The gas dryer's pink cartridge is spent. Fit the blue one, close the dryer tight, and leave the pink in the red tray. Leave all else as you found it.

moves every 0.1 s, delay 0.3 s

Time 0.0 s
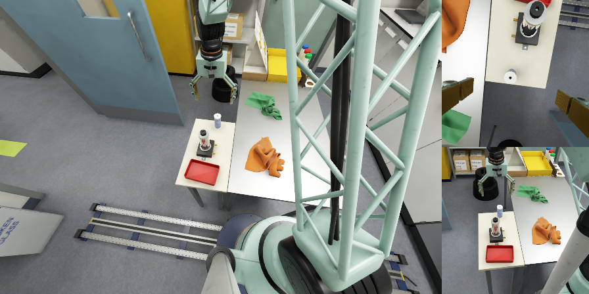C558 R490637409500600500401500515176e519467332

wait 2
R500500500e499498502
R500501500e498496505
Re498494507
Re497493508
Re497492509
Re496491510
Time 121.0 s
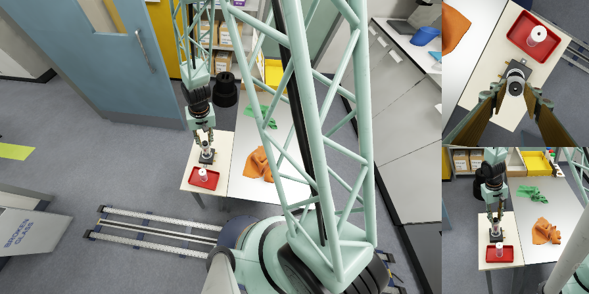C558 R477670364500600500403500477042e497474331

R500500500500460500500
R500499500500460500500
R500500500500460500500
R500500500500460500500
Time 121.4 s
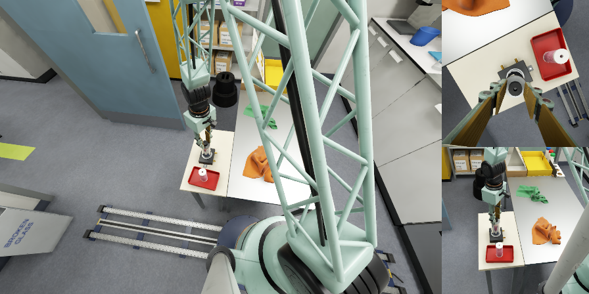C558 R477670364500600500439500421042e497474330

R500500500500460500500
R500500500500461500500
R500500500500461500500
R500500500500460500500
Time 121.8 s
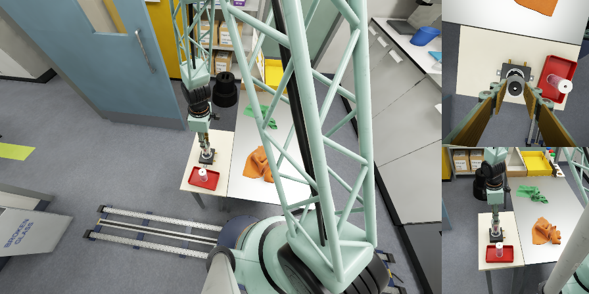C558 R477670364500600500496500400042e497474330

R500500500500460500500
R500500500500465500500
R500500500500480500500
hold
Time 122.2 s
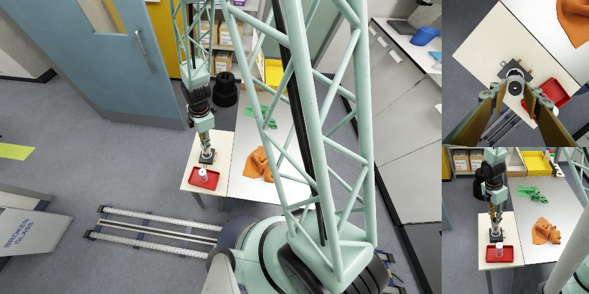C558 R477670364500600500554500416042e497474330

hold
R500500500500501500460
R500500500500501500460
R500500500500500500460
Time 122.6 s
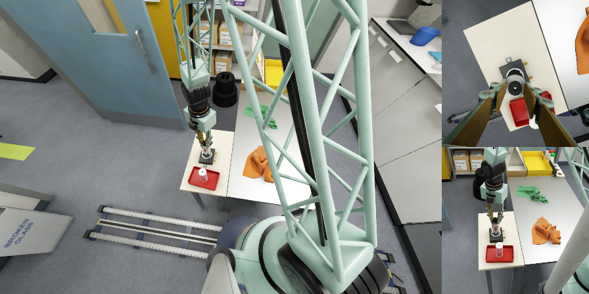C558 R477670364500600500578500438042e497474330

R500500500500500500466
hold
hold
R500500500500505500500
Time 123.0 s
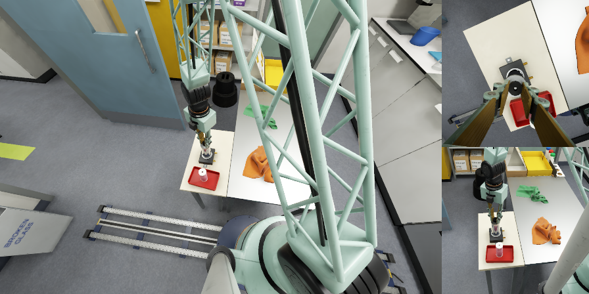C558 R477670364500600500578500437029e497474330

R500500500500520500500
R500500500500534500500
R500500500500540500500
R500500500500541500500
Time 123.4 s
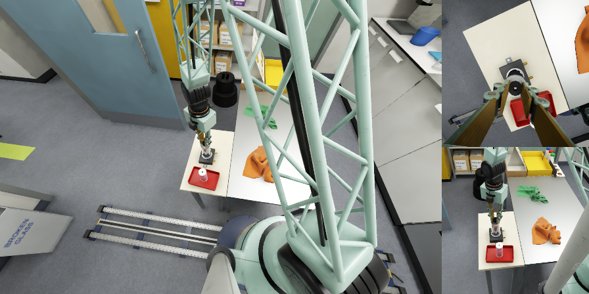C558 R477670364500600500576500435028e497474330

R500500500500540500500
R500500500500540500500
R500500500500540500500
R500500499500540500500
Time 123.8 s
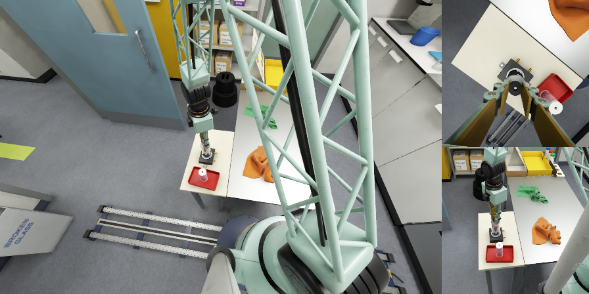C558 R477670364500600500529500404028e497474330

R500500499500540500500
R500500499500541500500
R500500499500541500500
R500500499500540500500
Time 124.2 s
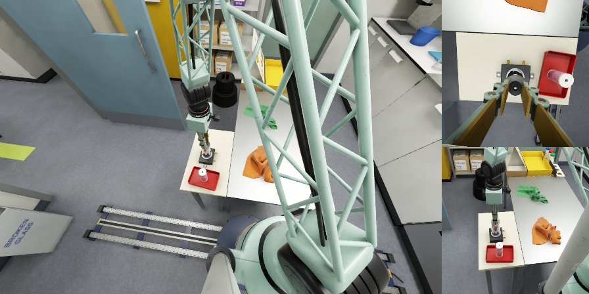C558 R477670364500600500469500405028e497474330

R500500499500540500500
R500500499500540500500
R500500499500540500500
R500500499500540500500
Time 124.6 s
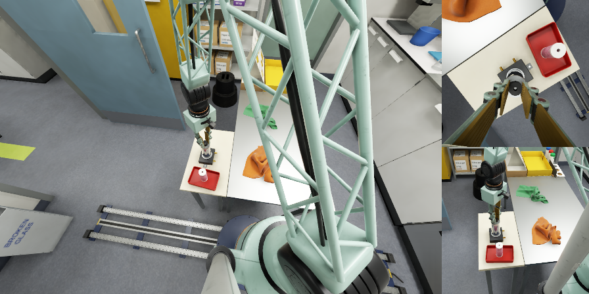C558 R477670364500600500420500441028e497474330

R500500499500540500500
R500500499500540500500
R500500499500541500500
R500500499500541500500
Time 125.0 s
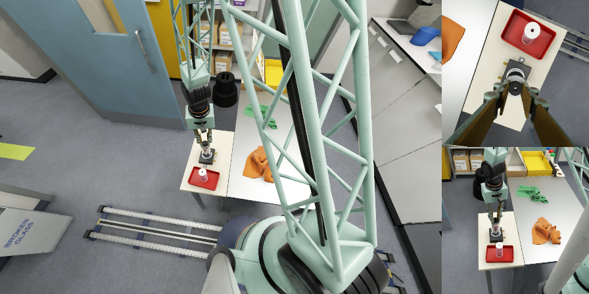C558 R477670364500600500400500490028e497474331

R500500499500540500500
R500500499500540500500
R500500499500539500500
R500500499500536500500
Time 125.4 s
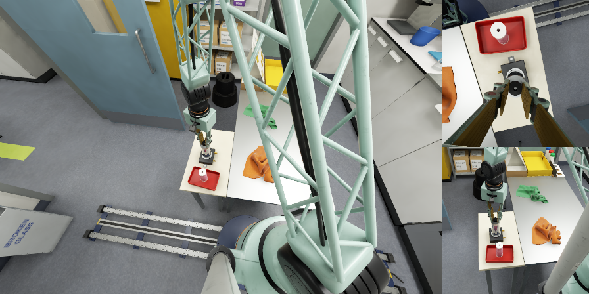C558 R477670364500600500417500557028e497474331

R500500499500531500500
R500500499500527500500
R500500499500525500500
R500500499500522500500
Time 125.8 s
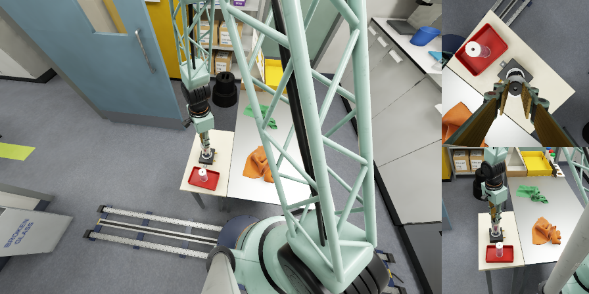C558 R477671364500600500462500592028e497474331

R500500500500520500500
R500500500500518500500
R500500500500517500500
R500500499500517500500
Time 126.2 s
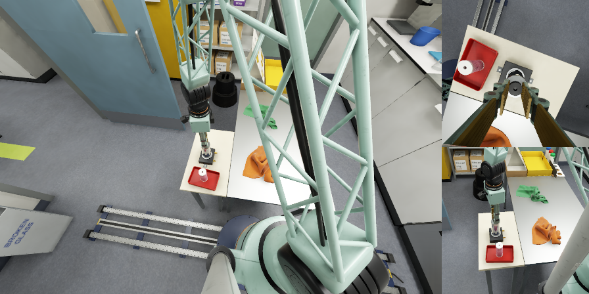C558 R477671364500600500496500600029e497474330

R500500499500517500500
R501500499500516500500
R501500499499514500500
R501500499499509500500
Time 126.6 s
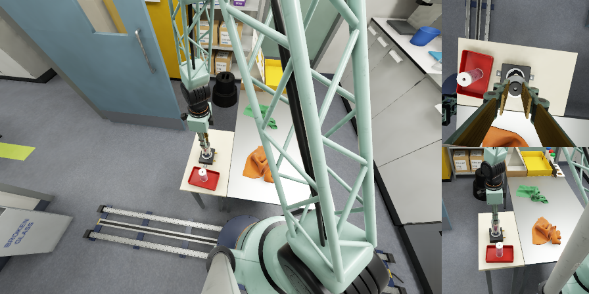C558 R477671364500600500519500598029e497474330

R500500499500505500500
hold
hold
R500500500499501500515
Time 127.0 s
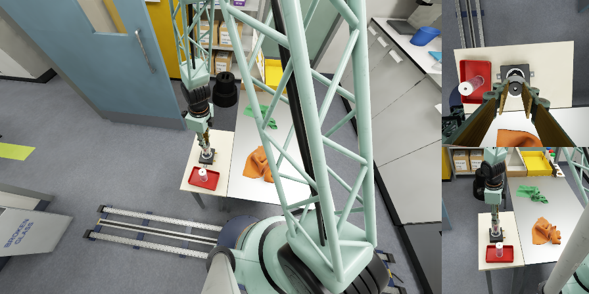C558 R477670364500600500535500594031e497474331

hold
hold
hold
R501498500500500500540
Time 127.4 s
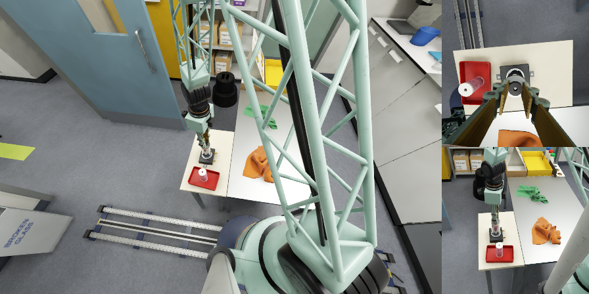C558 R477671364500600500537500593032e497474331

R501490500500500500540
R500479499500500500540
R500467499500500500540
R500461500500500500540
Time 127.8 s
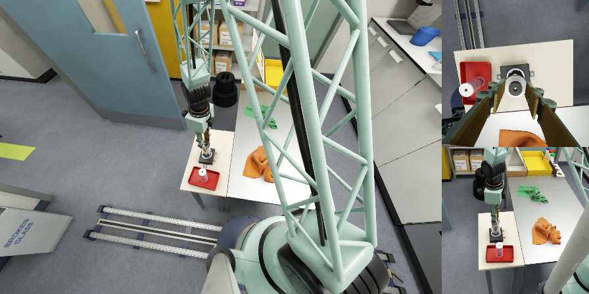C558 R477670364500600500537500593055e497474330

R500460500500500500540
R500464500500500499540
R499472501499500499540
R499482501499500499540
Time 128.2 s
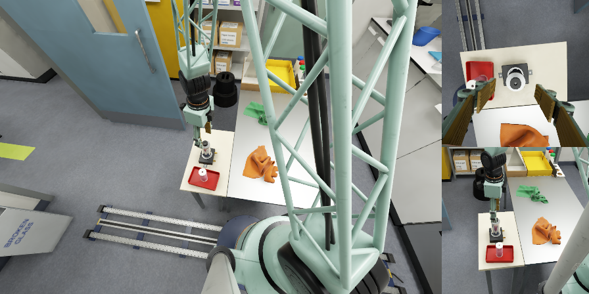C558 R477657364499600500537500593100e503465321

R500492501499500500533
hold
hold
hold
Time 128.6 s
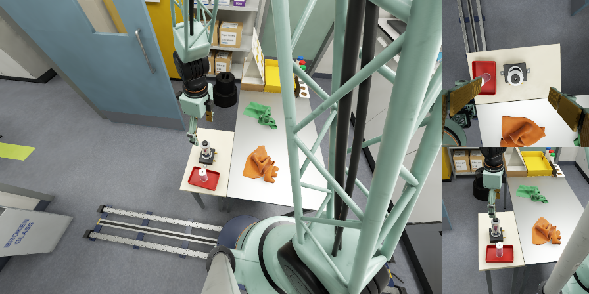C558 R477645364500600501537500593157e508458312

hold
hold
hold
hold
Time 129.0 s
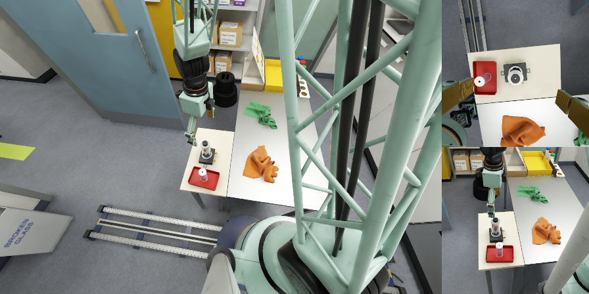C558 R477644364500600500537500593176e508458312

hold
hold
hold
hold
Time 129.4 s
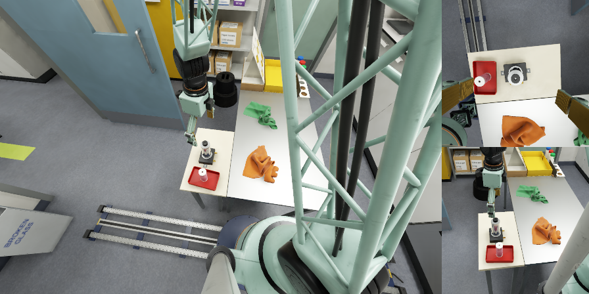C558 R477644364500600500537500593176e508458312

hold
hold
hold
hold
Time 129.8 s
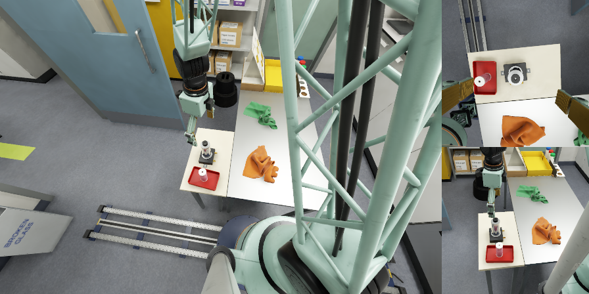C558 R477644364500600500537500593176e508458312

done
